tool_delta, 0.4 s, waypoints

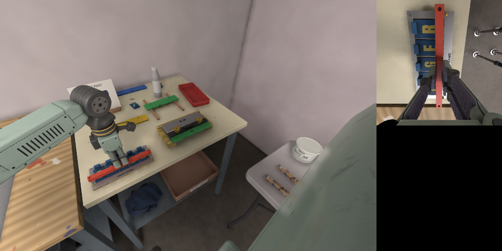R -243 456 332, 0 100 0, 54 0 -84, 11. Camera 515, 0 66 75, 100 0 0

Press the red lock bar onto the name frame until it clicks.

R501512505500500501489
